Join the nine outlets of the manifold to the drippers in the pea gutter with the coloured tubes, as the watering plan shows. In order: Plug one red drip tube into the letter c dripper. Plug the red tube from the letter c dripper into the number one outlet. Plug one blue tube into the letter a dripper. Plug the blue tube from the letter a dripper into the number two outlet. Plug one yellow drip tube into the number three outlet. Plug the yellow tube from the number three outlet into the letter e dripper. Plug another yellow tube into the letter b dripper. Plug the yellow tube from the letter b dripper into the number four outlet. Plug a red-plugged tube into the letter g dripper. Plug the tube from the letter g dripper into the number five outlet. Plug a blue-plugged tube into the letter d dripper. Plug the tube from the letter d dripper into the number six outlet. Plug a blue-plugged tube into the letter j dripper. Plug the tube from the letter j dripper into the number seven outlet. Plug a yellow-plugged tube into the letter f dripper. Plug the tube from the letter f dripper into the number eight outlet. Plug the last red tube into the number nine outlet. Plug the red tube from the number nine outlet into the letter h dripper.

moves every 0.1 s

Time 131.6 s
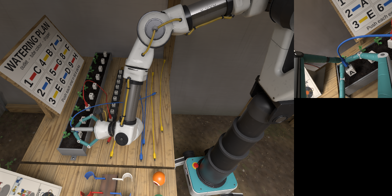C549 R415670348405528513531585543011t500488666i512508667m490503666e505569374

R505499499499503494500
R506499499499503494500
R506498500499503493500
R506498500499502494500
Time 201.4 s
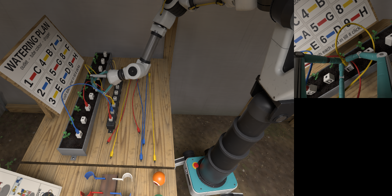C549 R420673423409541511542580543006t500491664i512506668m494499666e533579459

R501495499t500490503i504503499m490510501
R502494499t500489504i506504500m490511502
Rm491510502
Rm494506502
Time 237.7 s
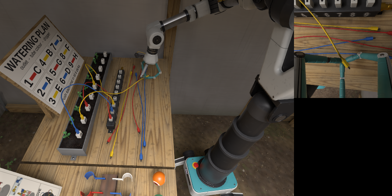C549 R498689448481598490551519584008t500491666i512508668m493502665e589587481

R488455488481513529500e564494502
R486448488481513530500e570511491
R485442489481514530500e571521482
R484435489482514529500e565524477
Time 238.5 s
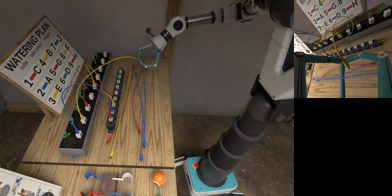C549 R483649438425559471540576551008t500491666i512508668m493502665e624594473

R465438473481509526500e507541468
R458443469481507526500e493547466
R454446466481506526500e482555458
R451447465481505525500e472565446
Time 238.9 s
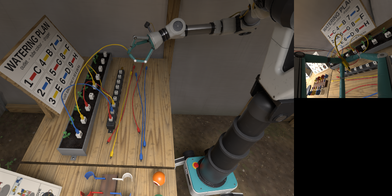C549 R470630430410531469520593532008t500491666i512508668m493502665e624607463

R450447463481504525500e464571433
R452452463482503523500e457570422
R455462465484502521500e454564415
R465488470490501515500e461551418
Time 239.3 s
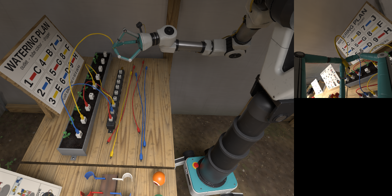C549 R456615421405505468500599515008t500491666i512508668m493502665e613627443

R477522478497499508500e474537428
R489555485504498502500e487525443
R497575491509498498500e494516455
R501586493511498495500e496511465
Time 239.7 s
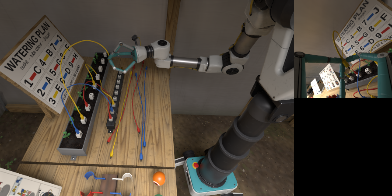C549 R450630415406500467495599516008t500491666i512508668m493502665e606637423

R502589494512498494500e494508471
R502588494512498493500e492507476
R502583494512498494500
R500575495510498494500
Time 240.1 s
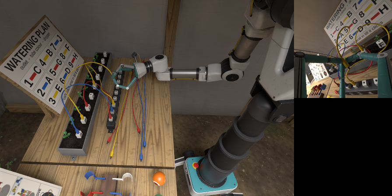C549 R450658413407510465500596528008t500491666i512508668m493502665e603640414

R498565495508499495500
R496553495505499497500
R494542495504500498500
R495528495
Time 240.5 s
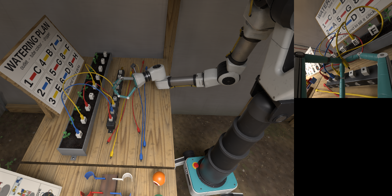C549 R448676412407515465503594534008t500491666i512508668m493502665e598641408

R497516496
hold
Rt500505497i490492493m507500497
R501499499500500499500
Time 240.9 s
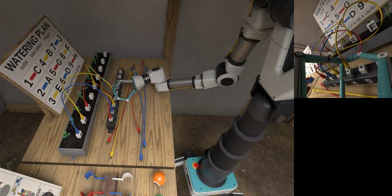C549 R448679411407516466503594534008t500491665i512508668m493502665e596641407

hold
hold
hold
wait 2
R500501494501499500500
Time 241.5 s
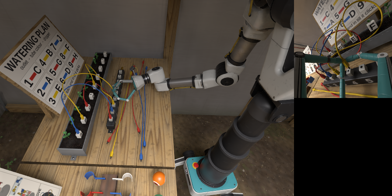C549 R448679411408517466504594534008t500491665i512508668m493502665e596641407

R499503488t500503498i492493494m505500498
R498504487t500502499i492493495m504501499
R498505490i493494495
R498504494m503501499
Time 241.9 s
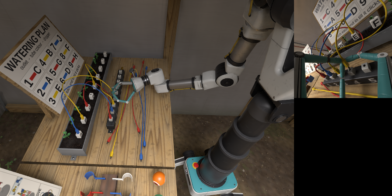C549 R447680408408517465504594535008t500490666i512508668m493502665e595642406

R499504496t500502499i493494496
R499504497
R500504498i494495496m503501499
R500503499
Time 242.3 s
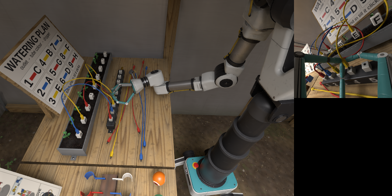C549 R446682407408517465504594535009t500490666i512508668m492502665e594642405

R501502499501500499500t500502499
R503501500505499496500
R505501500511498492500m502502500
R507501500515497489500
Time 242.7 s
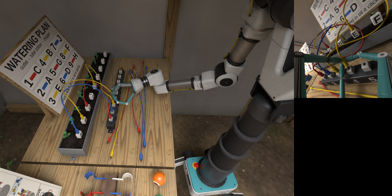C549 R446683407409521465507592539009t500489666i512507668m492502665e595641408

R508501500516497489500
R507501500512498492500i494496497
hold
hold
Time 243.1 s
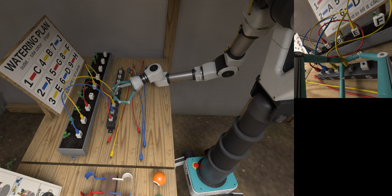C549 R448684407412535467514585551010t500489666i513507668m491502666e598639420

hold
hold
hold
R503501500t500505498i490495494m507499496
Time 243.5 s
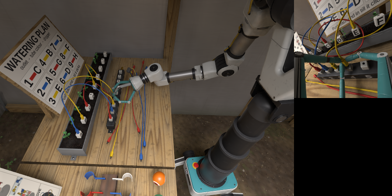C549 R448684407413536467515584552010t500489666i513507668m492502666e598638421

R503503500t500509495i486493491m511497492
R503505500i485492491m512496492
R503506500
R502508500t500507497m510498493
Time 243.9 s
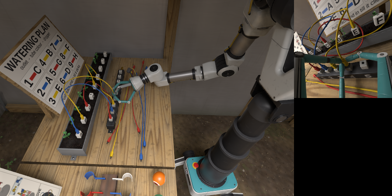C549 R448685408413536467515584552007t500491664i513507668m494499665e598639420

R502510499i485492491m509499494
R503510499
R504510500
R504509499
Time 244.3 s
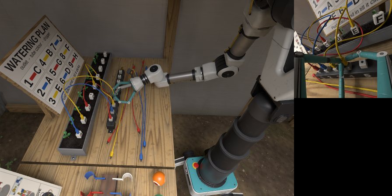C549 R448686408412535467514584552007t500491664i514504668m495498664e598639419

R503508498
R501508498
R500507498
R500505500
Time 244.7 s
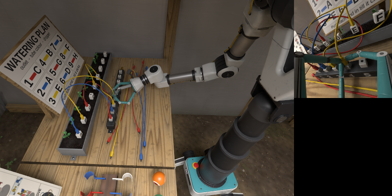C549 R448687407413536467515584552007t500491664i514504668m495498664e597639419

R501504501
R502504500
hold
hold
R502501500
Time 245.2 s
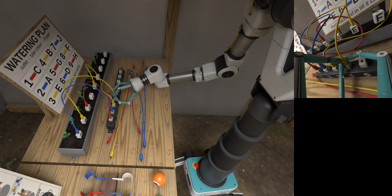C549 R448687408413536467515584552007t500491664i514504668m495498664e597639419

R501498500t500508497m507500496
R501496500t500503499i488497494m503503498
R501496500t500495501i497502497m495508501
R501495500t500489503i503504499m489511503
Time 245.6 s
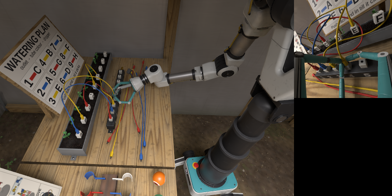C549 R448686408413536467515584552008t500491664i514506668m493500664e598639420

R501494500t500489503i504504499m488511503
Rt500492503m490510504
Rt500498501m493508503
Rm496507502
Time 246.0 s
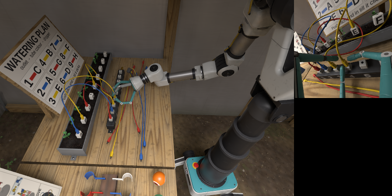C549 R448685408413536467515584552029t500479668i518510667m481510667e598638421

Rt500501500i499500501m498506502
hold
Rm501502501
R501498499m502501501
R503498500m503500500
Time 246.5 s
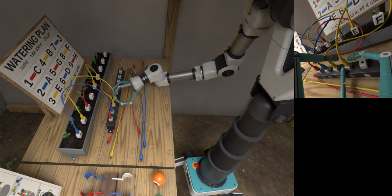C549 R449685408413536467515584552030t500480668i517510668m479513669e598638421

R506497501m504499500
R511494504m504499499
R518491507m505499499e516498505
R526488510m504499498e524496508
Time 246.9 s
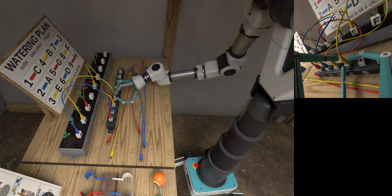C549 R452684409413536467515584552028t500480668i517510668m483512668e601638422

R532485512501498500500t500502500i499499500m503497499e530493513
R536482514508490500500t500503498i497498498m502497498
R536479517516481499500t500502500i499499500m500498500
R532481526524472497500
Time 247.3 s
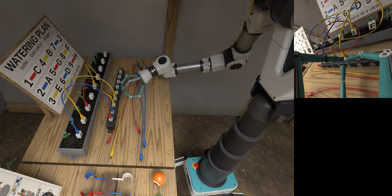C549 R463679414417540462509579561022t500482667i515509667m485509667e610634430

R526484534530467495500
R520488542533465493500
R516491546535465491500
R515492550536465490500
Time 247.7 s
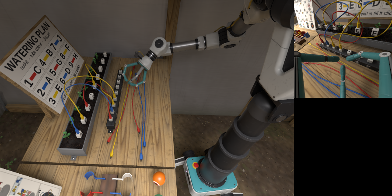C549 R470677426437561452487553584023t500482668i516509668m484509668e606620455

R514491553535467488500
R515490558534470487500e460441551
R516490562531473486500e463445541
R517493568527479486500e470452531
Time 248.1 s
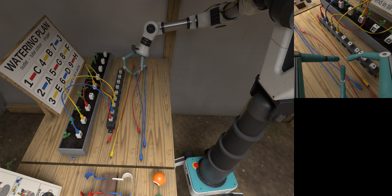C549 R476676442458581460466527590023t500482668i516509668m484509668e594602473

R518497572522485486500
R519504577518492487500
R521509578514497488500
R521513580512500489500
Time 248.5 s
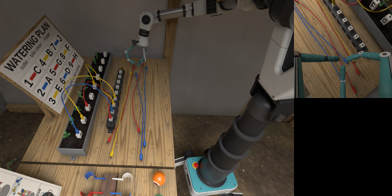C549 R483679469477594475457513590023t500482668i516509668m484509668e588590480

R521515579511502490500
R520518577511502490500e482497499
R519521571512501490500e478503495
R516525559513499489500
